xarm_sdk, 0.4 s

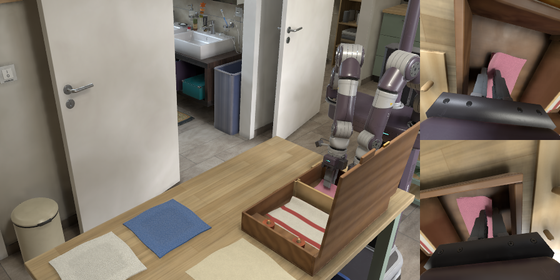R 438 20 35, 15 0 -99, -99 0 -15, 16. L 440 130 33, 14 0 -99, 99 0 14, 16. Base. Camera 1704 683 953, -61 -64 -47, -72 69 0
right.set_servo_cartesian([438.3, 20.1, 35.0, -171.6, 0.1, -90.2])
right.set_gripper_position(141)
left.set_servo_cartesian([440.1, 130.4, 32.8, 171.7, -0.2, 89.8])
left.set_gripper_position(149)
base.move(0.0, 0.0, 0.0)

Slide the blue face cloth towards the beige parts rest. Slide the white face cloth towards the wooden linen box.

right.set_servo_cartesian([430.8, 21.1, 70.9, -176.6, 0.0, -90.2])
right.set_gripper_position(168)
left.set_servo_cartesian([431.9, 130.0, 67.7, 176.6, -0.2, 89.8])
left.set_gripper_position(161)
base.move(0.0, -0.1, 0.0)
